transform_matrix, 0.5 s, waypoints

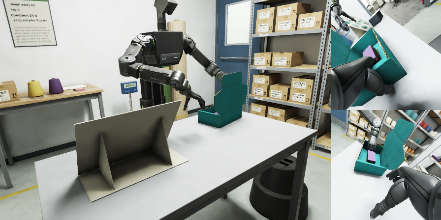R 515 -226 952, -14 11 -98, 48 88 2, 81, tips 13 -11 103, 18 89 104, 3 89 105, -11 90 102, -23 88 86. L 474 166 815, 0 4 -100, -6 100 4, 25, tips 13 -20 105, 18 -57 105, 3 -58 105, -11 -59 102, -23 -61 92. Base. Camera 1233 -1080 1281, -71 64 -29, 68 73 -5
right matrix: -0.865 0.481 -0.143 0.515 0.470 0.876 0.105 -0.226 0.176 0.024 -0.984 0.952; gripper: 0.081; thumb: 0.013 -0.011 0.103; index: 0.018 0.089 0.104; middle: 0.003 0.089 0.105; ring: -0.011 0.090 0.102; little: -0.023 0.088 0.086
left matrix: -0.998 -0.060 0.000 0.474 -0.060 0.997 0.042 0.166 -0.003 0.041 -0.999 0.815; gripper: 0.025; thumb: 0.013 -0.020 0.105; index: 0.018 -0.057 0.105; middle: 0.003 -0.058 0.105; ring: -0.011 -0.059 0.102; little: -0.023 -0.061 0.092
base: 0.000 0.000 0.000

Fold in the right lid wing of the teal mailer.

right matrix: -0.865 0.481 -0.144 0.572 0.470 0.876 0.104 -0.207 0.177 0.022 -0.984 0.954; gripper: 0.080; ring: -0.010 0.090 0.102
left matrix: -0.998 -0.061 -0.003 0.474 -0.061 0.996 0.065 0.167 -0.001 0.065 -0.998 0.804; gripper: 0.032; thumb: 0.013 -0.021 0.105; index: 0.018 -0.066 0.107; middle: 0.003 -0.064 0.107; little: -0.023 -0.060 0.092
base: 0.000 0.001 0.001
